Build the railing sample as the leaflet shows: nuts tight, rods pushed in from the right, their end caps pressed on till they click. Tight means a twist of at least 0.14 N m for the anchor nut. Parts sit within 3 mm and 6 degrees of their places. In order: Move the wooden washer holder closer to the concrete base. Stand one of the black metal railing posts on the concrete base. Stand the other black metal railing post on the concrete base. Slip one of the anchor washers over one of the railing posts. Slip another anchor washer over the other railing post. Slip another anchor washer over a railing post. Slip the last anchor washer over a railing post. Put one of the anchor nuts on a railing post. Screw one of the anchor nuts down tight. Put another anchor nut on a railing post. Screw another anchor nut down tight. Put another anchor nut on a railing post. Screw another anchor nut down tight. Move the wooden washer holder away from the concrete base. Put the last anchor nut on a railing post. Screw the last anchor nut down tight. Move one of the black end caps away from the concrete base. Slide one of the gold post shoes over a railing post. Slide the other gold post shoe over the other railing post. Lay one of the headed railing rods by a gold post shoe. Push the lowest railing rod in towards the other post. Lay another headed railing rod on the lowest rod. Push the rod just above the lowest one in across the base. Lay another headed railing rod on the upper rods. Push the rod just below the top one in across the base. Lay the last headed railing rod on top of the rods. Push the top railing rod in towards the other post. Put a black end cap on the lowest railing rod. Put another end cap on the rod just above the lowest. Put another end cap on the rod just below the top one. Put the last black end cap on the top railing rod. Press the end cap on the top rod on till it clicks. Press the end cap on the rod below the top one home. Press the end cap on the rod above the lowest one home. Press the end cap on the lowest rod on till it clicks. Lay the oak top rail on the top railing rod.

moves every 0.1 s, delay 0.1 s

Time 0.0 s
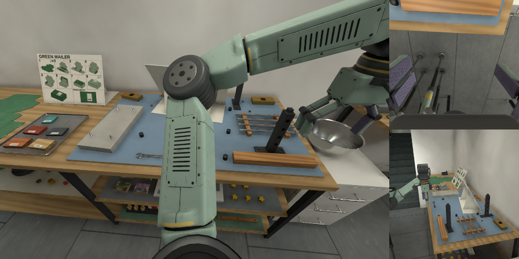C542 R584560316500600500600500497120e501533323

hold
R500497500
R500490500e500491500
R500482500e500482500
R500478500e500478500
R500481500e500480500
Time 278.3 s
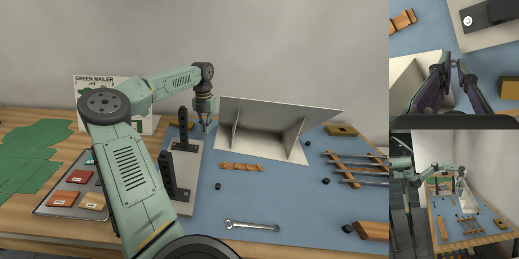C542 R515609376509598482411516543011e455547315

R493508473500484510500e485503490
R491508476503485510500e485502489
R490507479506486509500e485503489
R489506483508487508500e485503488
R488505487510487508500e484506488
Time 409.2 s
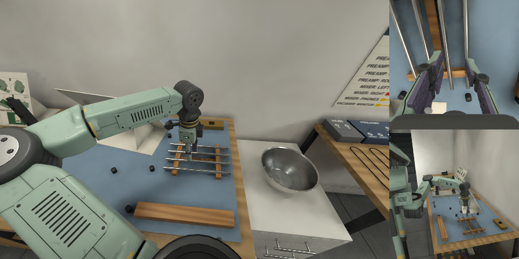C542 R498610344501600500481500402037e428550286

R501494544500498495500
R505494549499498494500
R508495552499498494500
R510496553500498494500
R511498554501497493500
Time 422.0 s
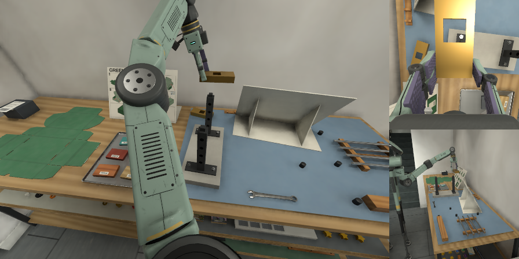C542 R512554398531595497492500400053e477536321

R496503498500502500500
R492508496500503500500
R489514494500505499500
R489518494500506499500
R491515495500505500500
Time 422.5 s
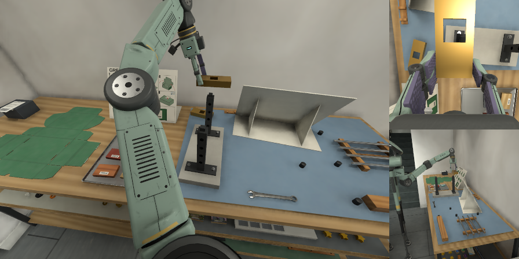C542 R509557396531595496487500401053e471538319

R495511497500504500500
R497506498
R499503499
hold
R500500500
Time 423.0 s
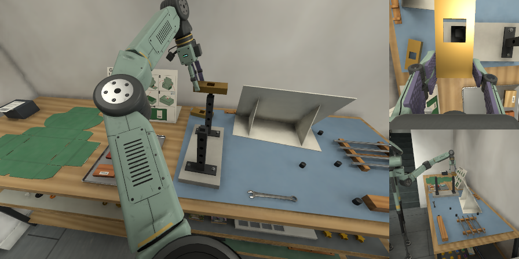C542 R506563395531595494481500402053e466541318

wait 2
R500504496499501500500
R501509492
R501516494
R501520498
R500519500
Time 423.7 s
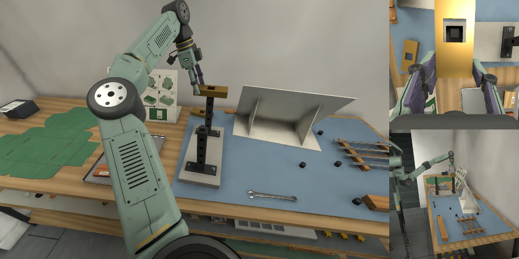C542 R506566393530595493481499402053e462543317

R500514500
R500508499
R500503500
hold
R500500500
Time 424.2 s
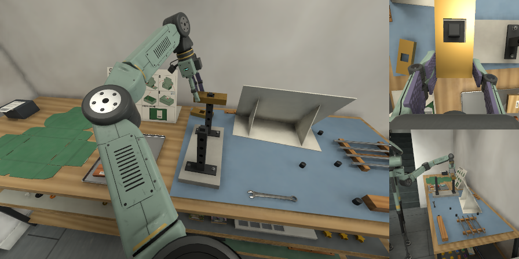C542 R506574392530595493481499402053e459546316

hold
hold
R501499499
R502500499501499499500
R502501500
R501502500
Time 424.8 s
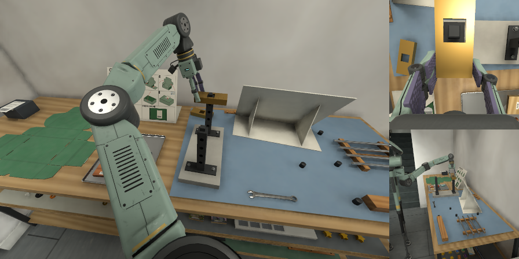C542 R507574392531595494481500402053e458546316

R500503500
hold
R499502500
hold
R500502500
hold
hold
R499502500
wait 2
R498502500
hold
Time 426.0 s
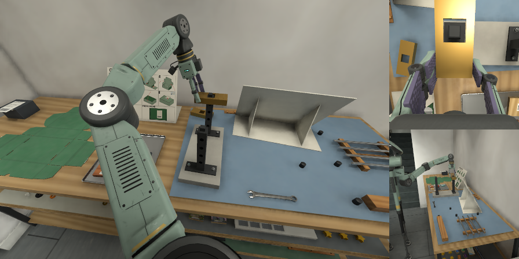C542 R507575392532595494482500402053e457547316

hold
hold
R500502500
hold
hold
R501502500
hold
R502502500
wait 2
R501502500
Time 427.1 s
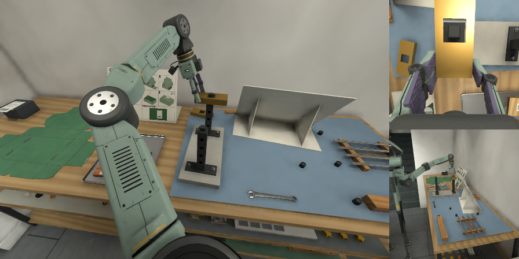C542 R507575392532595494482500402053e457546316

hold
R500502500
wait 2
R500499500
R499497500
R500497500
R500498500
hold
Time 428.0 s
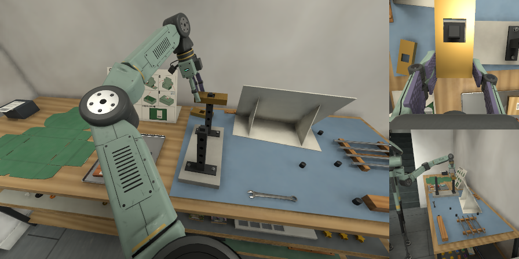C542 R507574392531595494482500402053e458546316

hold
R499500501500501500500
hold
R499501501
R500502500
R500503500
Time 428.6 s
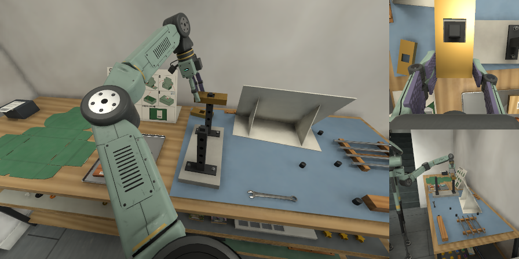C542 R507574392531595494481500402053e458546316

hold
R500502500
hold
R500502500500500501500
hold
hold
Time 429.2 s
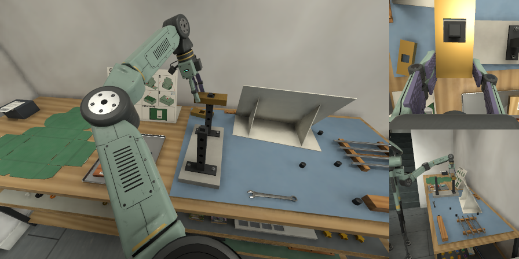C542 R507574392531595494481500402053e458546316

R499502500
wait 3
R498502501
hold
R500502500
hold
hold
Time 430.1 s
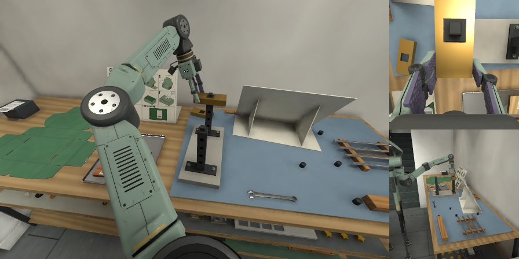C542 R506575392530595494481500402053e458546316

hold
hold
R500507500
R500517500
R500531500
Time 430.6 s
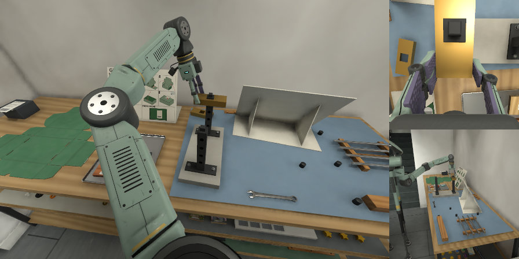C542 R507577392530595494481500402053e457547316

R500542500
R500547500
R500548500
R500546500
R500543499
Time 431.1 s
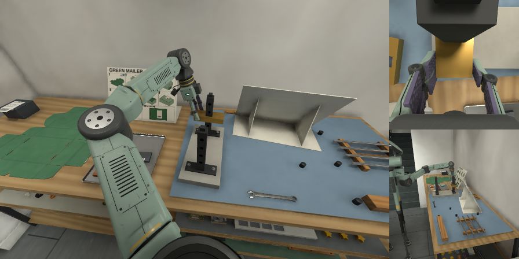C542 R507601392530595494481500402053e451557316

R500536499
R500527500
R500521500
R500517500
R500512500
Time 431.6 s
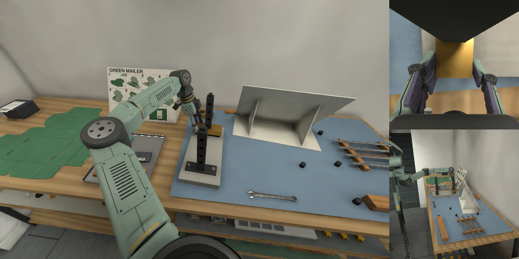C542 R507618392530595494481500402053e448566315

R500509500
R500505500
hold
hold
R500501500500500500513
hold
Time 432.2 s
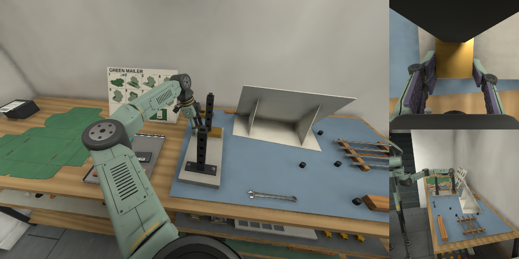C542 R507621392530595494481500402053e447568315

hold
hold
hold
hold
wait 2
R498492500
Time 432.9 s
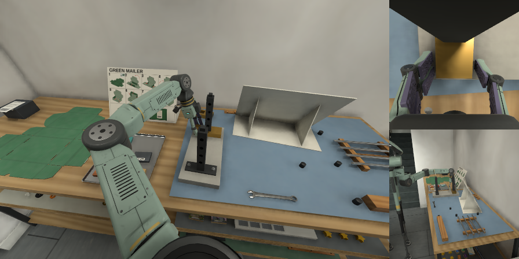C542 R507621392530595494481500402066e447568315

R496483501
R493471501
R493462501
R495453501
R498449501
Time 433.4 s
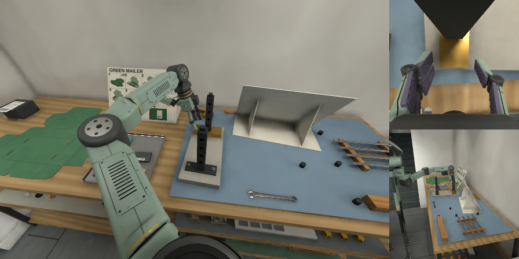C542 R504610393530595494481500402066e448562315

R500447501
R501447500
R500450500
R500451500
R500459500
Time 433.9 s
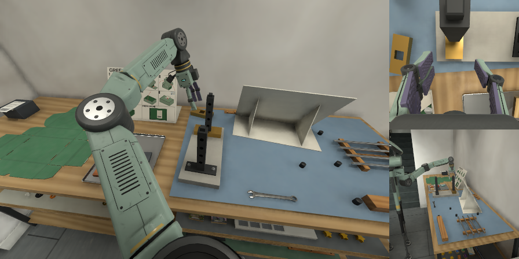C542 R504581393530595494481500402066e455549315

R500468500
R500479500
R500487500
hold
hold
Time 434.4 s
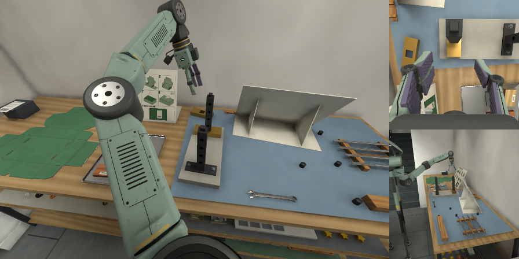C542 R503565393530595494481500402066e462541316

R500500501
hold
R500500500
B501499500
B507495500
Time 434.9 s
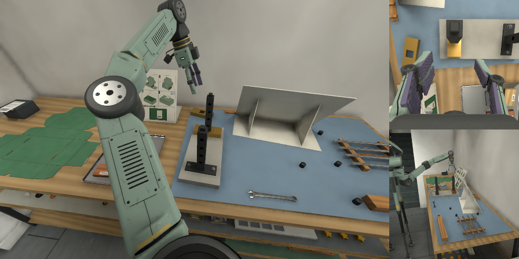C542 R504565393530595494481500402066e462541316

B518486500
B530477501
B538470501
B540468501
B539470501
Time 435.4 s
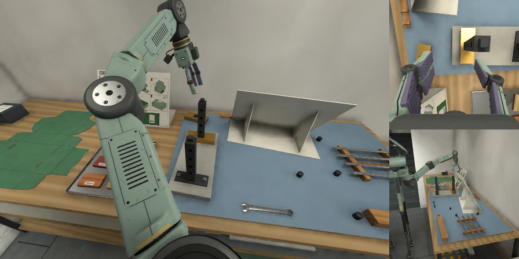C542 R504565393530595494481500402066e460541314

B533475501
B523483500
B509492500
hold
hold
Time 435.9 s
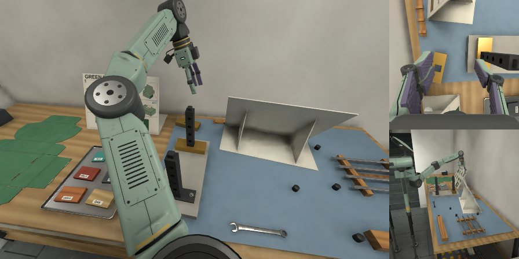C542 R503565393530595494481500402066e462541316

hold
hold
hold
hold
hold
R501503502502505501500
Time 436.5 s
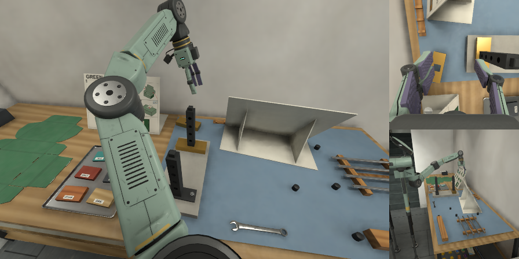C542 R503565393530595494481500402066e462541316

R501506503504510501504
R502508504505514502500
R501509505505517502500
R502510504506518502500
R502510504506518503500
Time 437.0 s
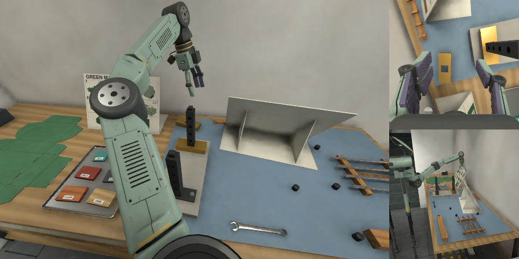C542 R504569395526596495458506409070e463542318

R501509504506518503500
R502509503505518503500
R501510503505518503500
R501510503505518502500
R501510504505518502500
